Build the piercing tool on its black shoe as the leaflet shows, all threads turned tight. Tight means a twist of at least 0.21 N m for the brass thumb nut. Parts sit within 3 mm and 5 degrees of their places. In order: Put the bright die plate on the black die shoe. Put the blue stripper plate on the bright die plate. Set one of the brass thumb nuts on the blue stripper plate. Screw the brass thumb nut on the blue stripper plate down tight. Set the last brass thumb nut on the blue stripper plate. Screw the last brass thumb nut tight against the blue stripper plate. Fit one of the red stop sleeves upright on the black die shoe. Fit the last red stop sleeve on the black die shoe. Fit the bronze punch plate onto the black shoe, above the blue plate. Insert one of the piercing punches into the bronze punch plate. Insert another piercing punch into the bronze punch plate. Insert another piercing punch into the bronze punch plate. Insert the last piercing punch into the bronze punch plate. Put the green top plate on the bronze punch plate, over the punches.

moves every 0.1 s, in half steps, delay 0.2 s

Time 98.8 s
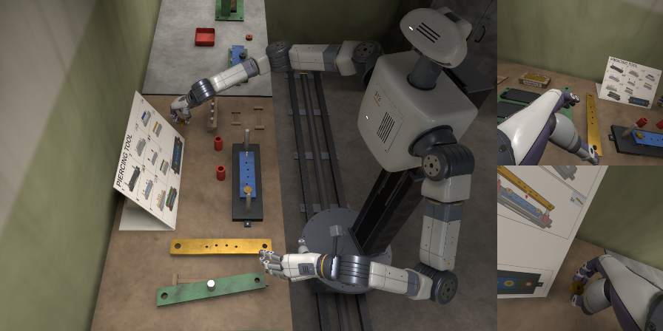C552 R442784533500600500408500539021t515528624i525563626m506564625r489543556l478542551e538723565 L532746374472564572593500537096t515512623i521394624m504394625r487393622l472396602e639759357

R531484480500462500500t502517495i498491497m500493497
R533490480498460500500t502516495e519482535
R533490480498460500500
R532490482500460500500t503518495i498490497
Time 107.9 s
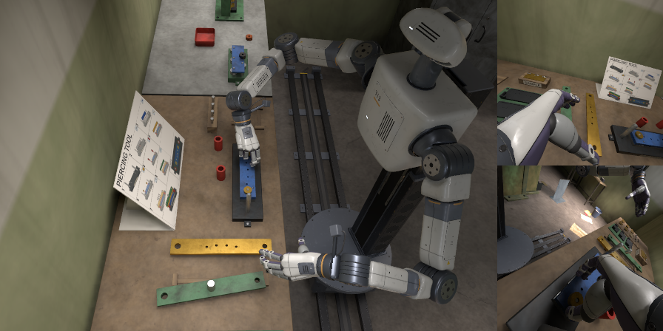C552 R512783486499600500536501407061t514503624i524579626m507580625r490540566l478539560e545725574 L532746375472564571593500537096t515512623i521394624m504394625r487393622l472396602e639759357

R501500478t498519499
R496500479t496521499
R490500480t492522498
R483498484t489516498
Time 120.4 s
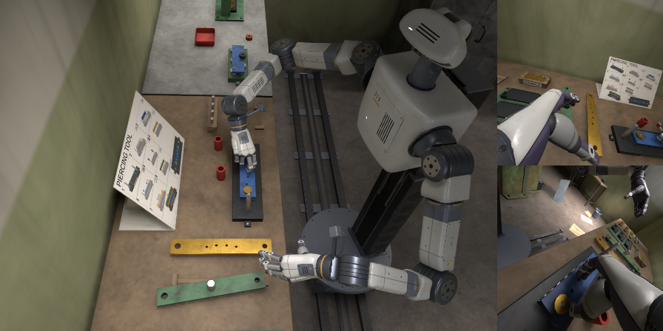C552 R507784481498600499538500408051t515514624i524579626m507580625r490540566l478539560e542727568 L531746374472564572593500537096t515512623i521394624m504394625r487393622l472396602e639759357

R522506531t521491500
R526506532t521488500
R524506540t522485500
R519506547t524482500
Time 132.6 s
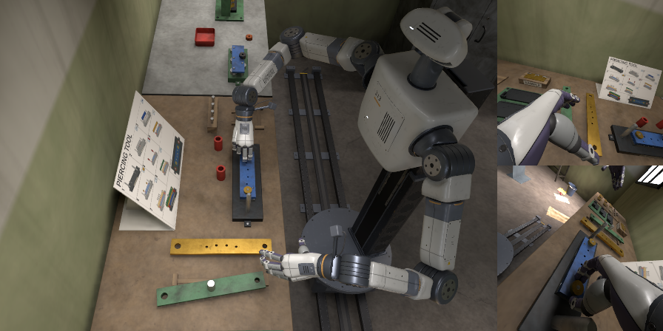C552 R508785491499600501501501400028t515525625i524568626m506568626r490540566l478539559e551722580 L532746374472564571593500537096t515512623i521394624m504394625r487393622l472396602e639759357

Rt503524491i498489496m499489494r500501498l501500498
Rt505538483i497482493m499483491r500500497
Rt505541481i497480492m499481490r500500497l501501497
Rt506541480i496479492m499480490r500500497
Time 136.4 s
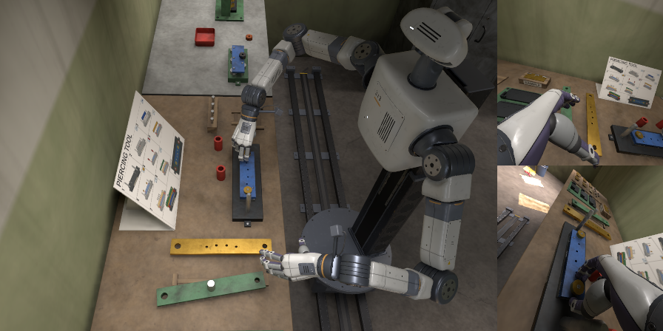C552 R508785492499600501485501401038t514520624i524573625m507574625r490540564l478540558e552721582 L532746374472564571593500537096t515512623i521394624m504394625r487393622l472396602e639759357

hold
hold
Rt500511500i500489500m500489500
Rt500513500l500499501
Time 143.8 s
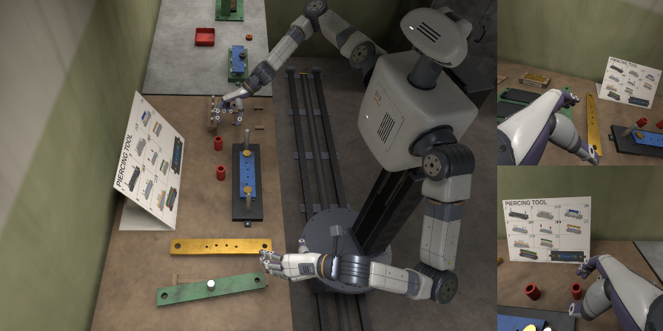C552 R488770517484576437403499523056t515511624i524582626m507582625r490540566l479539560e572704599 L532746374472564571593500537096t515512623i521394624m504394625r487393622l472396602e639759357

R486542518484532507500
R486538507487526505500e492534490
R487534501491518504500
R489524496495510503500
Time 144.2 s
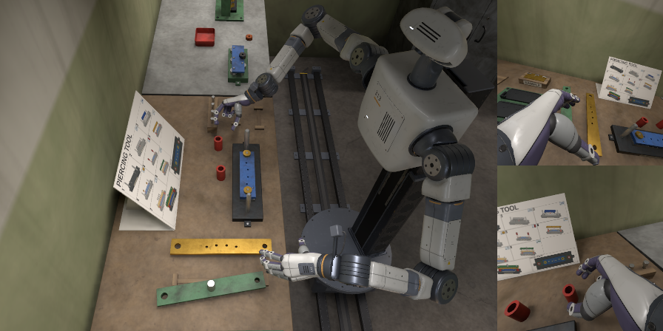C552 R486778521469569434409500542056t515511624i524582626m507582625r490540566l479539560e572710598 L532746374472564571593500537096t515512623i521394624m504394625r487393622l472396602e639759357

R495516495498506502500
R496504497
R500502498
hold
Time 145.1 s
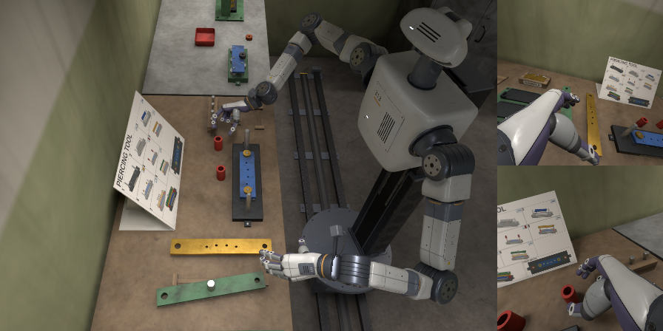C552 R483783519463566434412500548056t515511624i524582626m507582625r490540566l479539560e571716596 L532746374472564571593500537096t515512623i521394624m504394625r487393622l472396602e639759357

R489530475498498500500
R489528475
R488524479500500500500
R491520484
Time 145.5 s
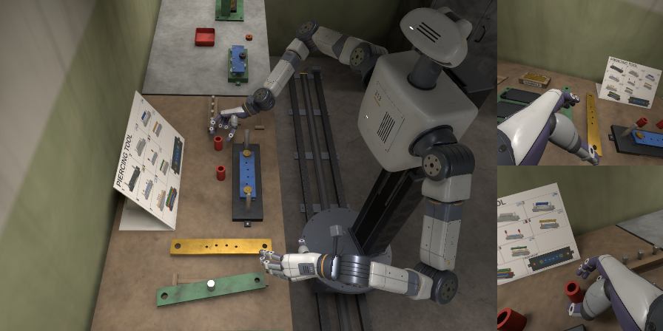C552 R481788515464565433412500548056t515511624i524582626m507582625r490540566l479539560e569722593 L532746374472564571593500537096t515512623i521394624m504394625r487393622l472396602e639759357

R494514489
R495508493
hold
R500500500
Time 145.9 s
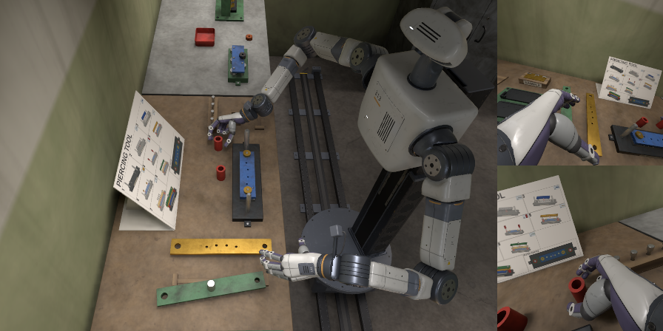C552 R479792512464565434412500548056t515511624i524582626m507582625r490540566l479539560e567728589 L532746374472564571593500537096t515512623i521394624m504394625r487393622l472396602e639759357

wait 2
Rt500507500i500494500m500494500
Rt500513500i500488500m500488500
Ri500488500m500488500
Rt500511500i500488500m500488500
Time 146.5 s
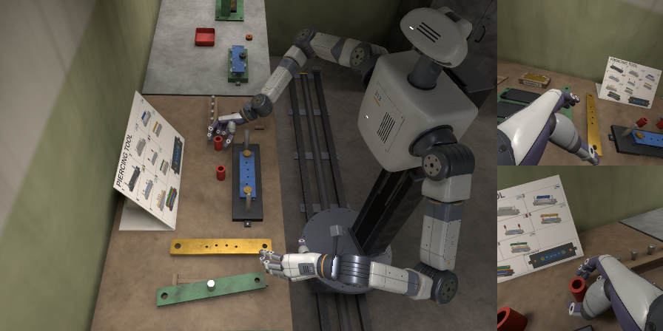C552 R479792512464565434412500548045t515517625i524576626m507577625r490540566l479539560e567728589 L532746374472564571593500537096t515512623i521394624m504394625r487393622l472396602e639759357

Rt500505500i500494500m500495500
Rt500499500i500498500m500499500
Rt501508497i499496498m500497498r500500499l500500499
Rt502517495i499492497m499493497r500500497l500500497
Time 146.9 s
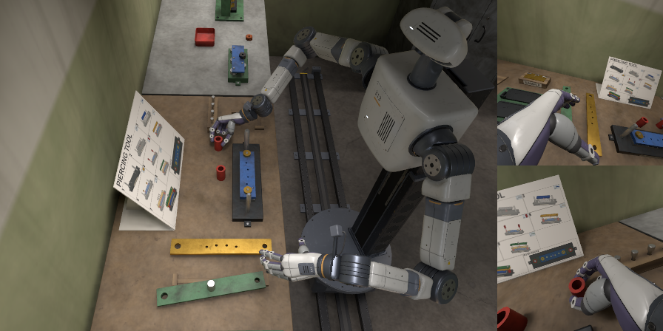C552 R479792512464565434412500548030t515523625i524567626m507569626r490540566l479539560e567728589 L532746374472564571593500537096t515512623i521394624m504394625r487393622l472396602e639759357

Rt502523493i499490497m499490496
R500496500t501518495i499492498m499492497r500500497
R500490500t501514497m500492498r500500497l501501498
R500478500i499493498l501501498
R500468500r500500497l501501498
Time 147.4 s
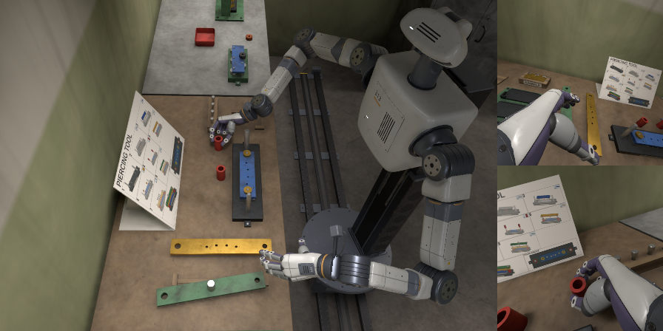C552 R479792512464565434412500548026t515526624i524566625m506569625r490540563l479539557e567728589 L532746374472564571593500537096t515512623i521394624m504394625r487393622l472396602e639759357

R500472500i499495499m500490497r500500497l500500498
R500482500i500497500m500496499l500500498
R500492502t500504499i500497500m500497500r500501497l500500498
Rt499493503i501505502m500503502r500500507l500499506
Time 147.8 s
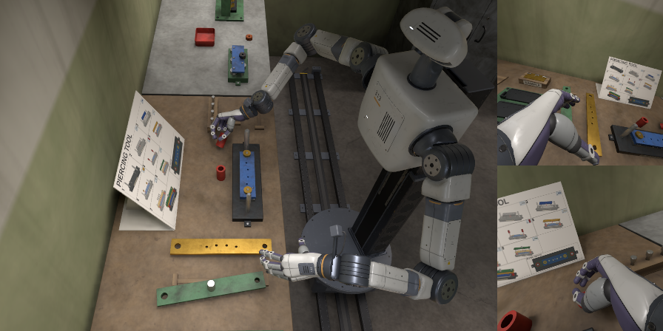C552 R480786512464565434412500548005t516539621i523558623m506560623r490540559l479540554e567724591 L532746374472564571593500537096t515512623i521394624m504394625r487393622l472396602e639759357

Rt499490504i501507502m500505503r500500505l500499504
hold
R500500500r500500502l500500502
hold
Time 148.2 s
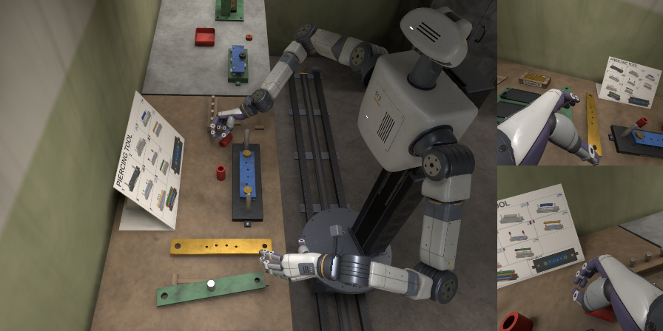C552 R479786512464565434412500548012t516535623i523561625m506562624r490540563l479539557e567724591 L532746374472564571593500537096t515512623i521394624m504394625r487393622l472396602e639759357

R500496500r500500502
R500488500r500500502
R500474500
R500454500
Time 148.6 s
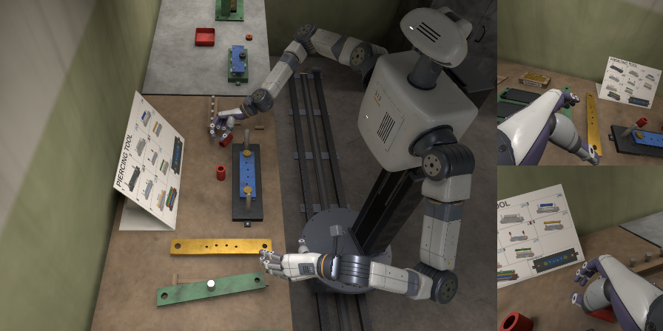C552 R479785512464565434412500548019t515530625i524564625m506564626r490540565l478539559e567724591 L532746374472564571593500537096t515512623i521394624m504394625r487393622l472396602e639759357

R500438502
R500426502
R500426512
R499428533
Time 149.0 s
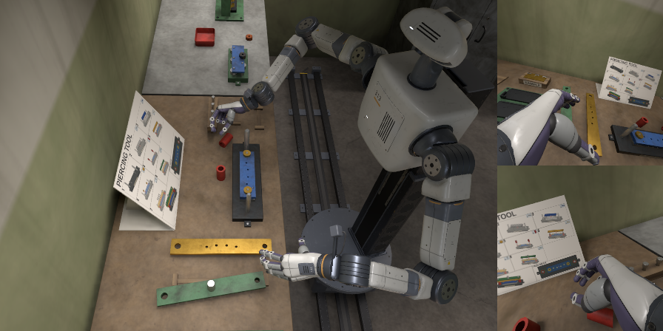C552 R479775512464565434412500548019t515530625i524564625m506564626r490540566l478539559e567719593 L532746374472564571593500537096t515512623i521394624m504394625r487393622l472396602e639759357

R499434555
R499438573
R497442583
R496440589
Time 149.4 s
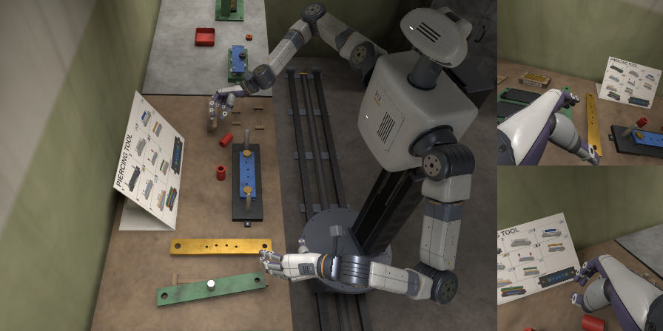C552 R479760520464566434412500548019t515530625i524564625m506564626r490540566l478539559e571707598 L532746374472564572593500537096t515512623i521394624m504394625r487393622l472396602e639759357

R496442587
R498446581
R498456569
R499470547
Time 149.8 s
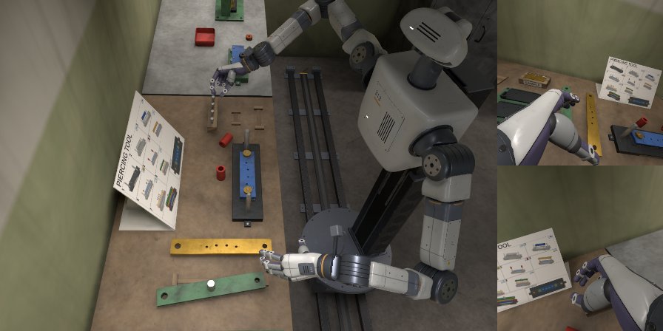C552 R479748538464565434412500548019t515530625i524564625m506564626r490540566l478539559e580690602 L532746374472564572593500537096t515512623i521394624m504394625r487393622l472396602e639759357

R499486524
R500496510
hold
hold
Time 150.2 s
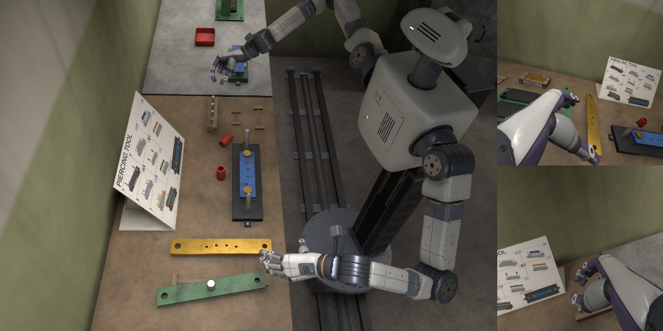C552 R479743547464565434412500548019t515530625i524564625m506564626r490540566l478539559e585681602 L532746374472564572593500537096t515512623i521394624m504394625r487393622l472396602e639759357

hold
R501508494t500490500i500510500m500510500 L501500494
R505518487502500498500t500486500i500514500m500514500 L501498486
R510538471 L501498467
R517558459505502497500 L500496451
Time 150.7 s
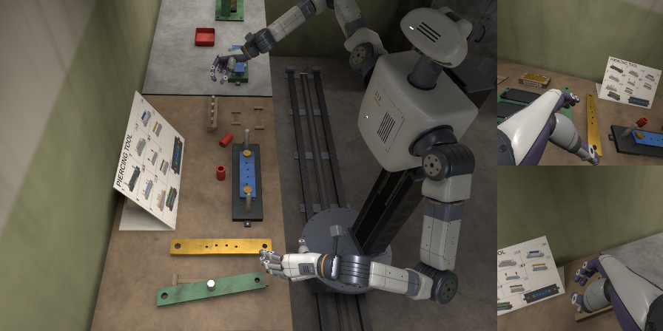C552 R479743547464565434412500548023t515528625i524566625m506566626r490540566l478539559e585681602 L532746374472564571593500537096t515512623i521394624m504394625r487393622l472396602e639759357

R520574445507502497500 L501498435
R522584441509502496500 L501500425
R522588445507502495500 L500504429
R521590447507502495500 L500506441
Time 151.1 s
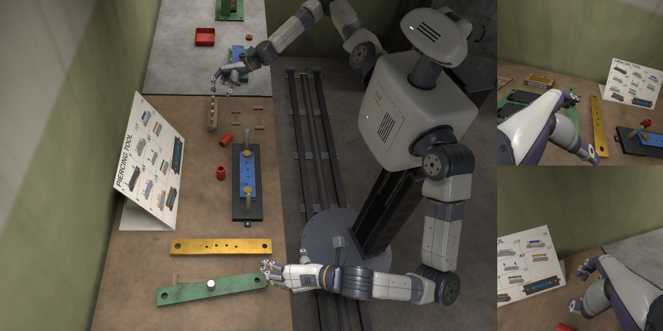C552 R482754539465568436413500548047t515516625i524578625m506578626r490540566l478539559e581689602 L532745365472564572593500537096t515512623i521394624m504394625r487393622l472396602e639756354

R518588451507502497500 L502506462
R518588455505502497500 L501502478
R516580464505500497500 L500500490
R512566474
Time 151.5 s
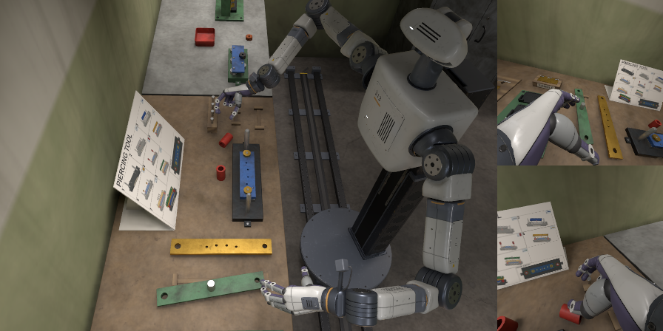C552 R486775527466573441413500550047t515516625i524578625m506578626r490540566l478539559e572706598 L532747352472564572593500537096t515512623i521394624m504394625r487393622l472396602e638753351

R505544487
R503524495
R502510500
hold
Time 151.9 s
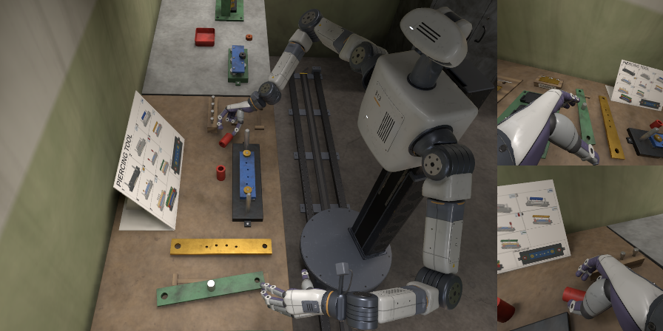C552 R488787522467574442413500550047t515516625i524578625m506578626r490540566l478539559e570713596 L532747351472564572593500537096t515512623i521394624m504394625r487393622l472396602e638753351

hold
hold
R500504500
R500512500
R500526498500502500500
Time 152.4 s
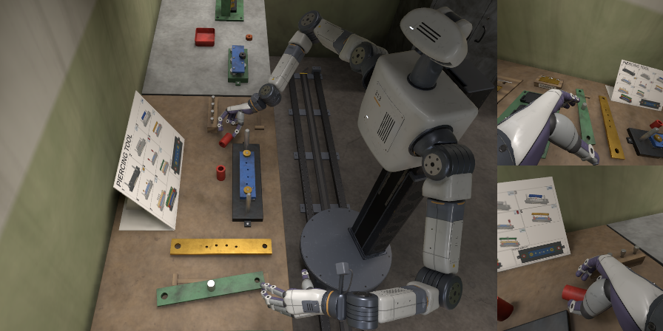C552 R489788522467574442413500550047t515516625i524578625m506578626r490540566l478539559e570714596 L532747351472564571593500537096t515512623i521394624m504394625r487393622l472396602e638753351

R500536500e492520490
R500536500e492518490
R498532500
R500524500
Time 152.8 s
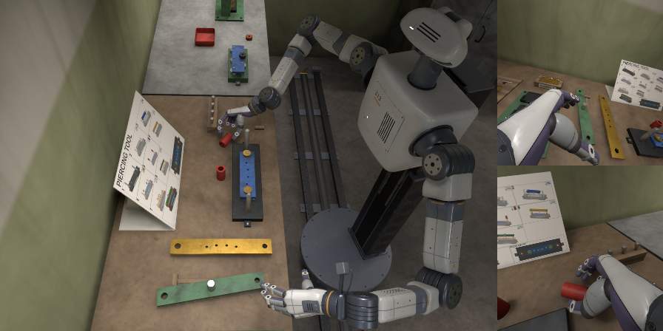C552 R489793522466574442414500550047t515516625i524578625m506578626r490540566l478539559e569717595 L532747351472564571593500537096t515512623i521394624m504394625r487393622l472396602e638753351

R500514500
hold
hold
hold
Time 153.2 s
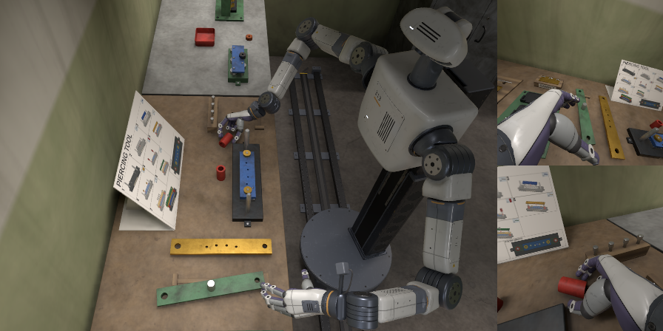C552 R488798522466574442414500551047t515516625i524578625m506578626r490540566l478539559e568720593 L532746351472564571593500537096t515512623i521394624m504394625r487393622l472396602e638753351

Rt500514500i500488500m500488500
hold
Rt500514500i500488500m500487500
Rt500504499i500498500m500499499
Rt501512496i499495498m500496497r500501498l501500499
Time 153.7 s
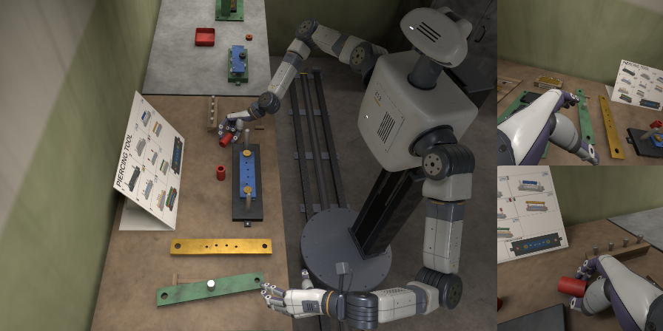C552 R488798522466574442414500550030t515525625i524570626m506569626r490540566l478539559e568720593 L532747351472564571593500537096t515512623i521394624m504394625r487393622l472396602e638753351

Rt502521493i498491497m500492496r500500497l501500497
Rt502523492i498489497m500490496
Rt503523493i498487497m500488496r500500497
R500496500r500500497l500500498
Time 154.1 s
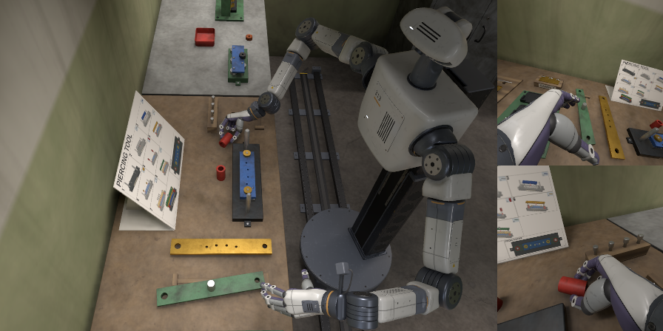C552 R488798522466574442414500550027t515526624i524569625m506569625r490540565l479539558e568720593 L532747351472564571593500537096t515512623i521394624m504394625r487393622l472396602e638753351

R500494500m499488496l500500498
R500484500r500500497l500501498
R500470500
R500458500m500489496r500500497l500501498
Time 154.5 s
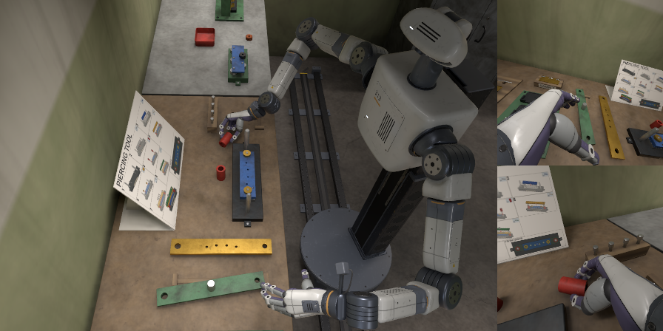C552 R488797522466574442414500550027t515527624i523569626m506568625r491540561l479539555e568720593 L532746351472564571593500537096t515512623i521394624m504394625r487393622l472396602e638753351

R500450500
R500454502
R500466500r499501498l500501498
R500480500
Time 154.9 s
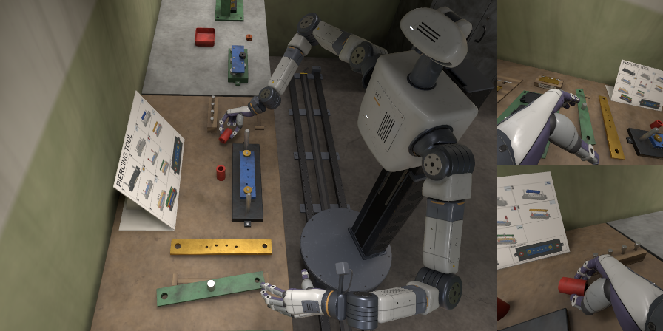C552 R488790522466574442414500551027t515527624i523569626m506568625r491540558l479541553e569715595 L532746351472564571593500537096t515512623i521394624m504394625r487393622l472396602e638753351

hold
Rr500502499
hold
hold
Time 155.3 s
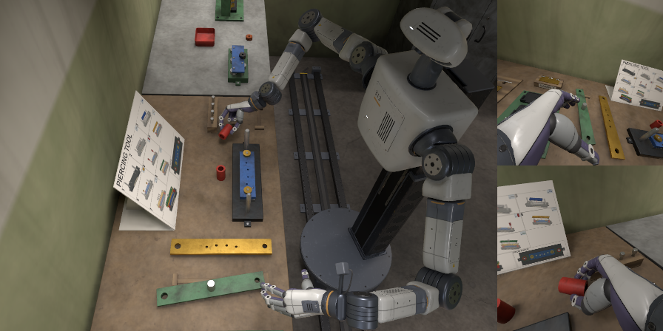C552 R488785522466574442414500551027t515527624i523569626m506568625r490541556l478542551e570713596 L532747351472564571593500537096t515512623i521394624m504394625r487393622l472396602e638753351

R503492495502498498500
R505484487505494497500
R506466473511488494500
R507450458518484491500
R509438447522480490500
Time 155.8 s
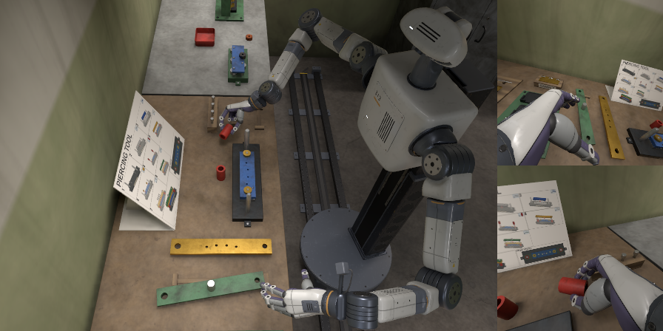C552 R489782519470577444412500547027t515527624i523569626m506568625r490542556l478542551e569712596 L532746351472564571593500537096t515512623i521394624m504394625r487393622l472396602e638753351

R511436439524476491500
R513444439526474491500
R513456439526474491500
R513470439526476493500e450518463
